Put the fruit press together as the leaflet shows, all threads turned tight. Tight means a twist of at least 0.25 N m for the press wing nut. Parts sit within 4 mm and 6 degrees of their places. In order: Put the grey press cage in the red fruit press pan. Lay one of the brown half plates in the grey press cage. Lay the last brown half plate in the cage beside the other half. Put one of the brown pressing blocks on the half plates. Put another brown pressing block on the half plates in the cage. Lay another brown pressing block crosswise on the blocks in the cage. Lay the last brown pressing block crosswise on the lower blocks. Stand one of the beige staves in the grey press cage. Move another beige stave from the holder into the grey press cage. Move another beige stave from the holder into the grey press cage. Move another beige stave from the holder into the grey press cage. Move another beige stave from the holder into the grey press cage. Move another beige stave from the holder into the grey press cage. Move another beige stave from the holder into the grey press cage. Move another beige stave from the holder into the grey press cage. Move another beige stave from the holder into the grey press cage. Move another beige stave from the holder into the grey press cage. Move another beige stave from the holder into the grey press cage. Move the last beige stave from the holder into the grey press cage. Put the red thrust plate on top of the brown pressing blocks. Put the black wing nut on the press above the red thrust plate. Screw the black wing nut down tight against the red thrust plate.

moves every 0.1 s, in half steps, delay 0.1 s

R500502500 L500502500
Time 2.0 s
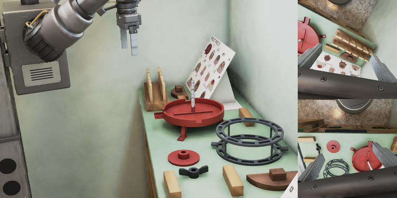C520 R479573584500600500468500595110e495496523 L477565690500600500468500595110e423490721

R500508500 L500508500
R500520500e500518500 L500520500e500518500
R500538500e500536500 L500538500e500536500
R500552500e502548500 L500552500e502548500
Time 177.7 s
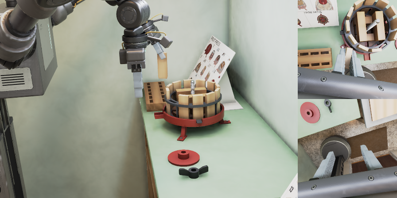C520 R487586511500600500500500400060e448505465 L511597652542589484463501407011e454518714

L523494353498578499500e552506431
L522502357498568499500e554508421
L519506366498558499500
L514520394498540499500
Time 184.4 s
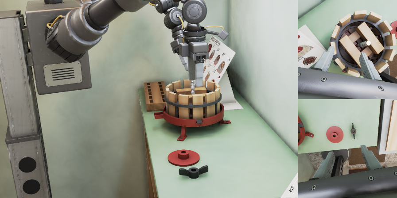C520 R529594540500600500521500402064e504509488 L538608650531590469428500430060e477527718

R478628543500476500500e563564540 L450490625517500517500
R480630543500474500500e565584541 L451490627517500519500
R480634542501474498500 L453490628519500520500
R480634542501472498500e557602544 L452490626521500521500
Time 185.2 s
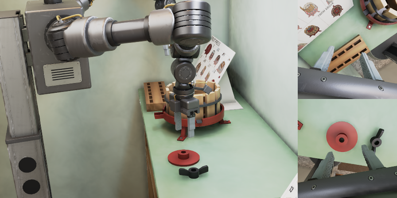C520 R521645557500600499552500414064e526545507 L519603701507599493428500430060e459516732

R494540513 L464490596511500510500
L472494569507500508500
L486496535
hold
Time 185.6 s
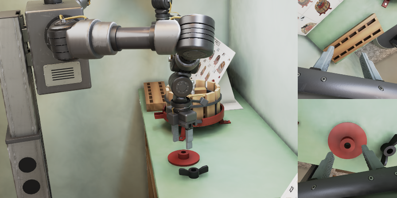C520 R520652559500600500554499416064e527549509 L512601719500600499428500430060e454514734

L500502500502500501500
R500502500
hold
R500516500
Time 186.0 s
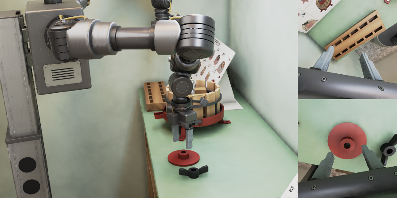C520 R520652559500600500554500416064e527549509 L512601719500600500428500430060e455513734

R502540501502502501500
R504558500502504501500
R504558500500504500500
R502542501500502500460
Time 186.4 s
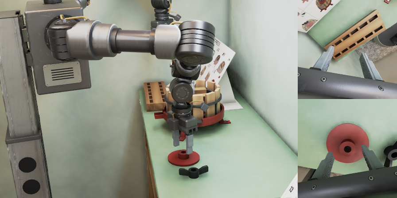C520 R520660559500600500553500415064e527556510 L512601719500600500428500430060e455513734

R500520500500502500460
R500506500500500500460
R500500500500500500460
R500502500500500500490
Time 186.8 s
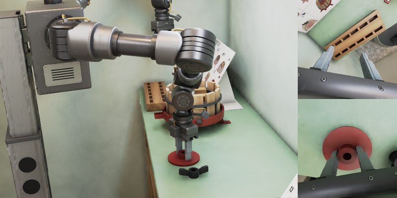C520 R520663559500600500552500415039e527558510 L512601719500600500428500430060e455513734

R500502500500500500490
R501486503500500500490
R502460510e504464506
R506428525500504500500e507442519
R510400544500510500500e508422530
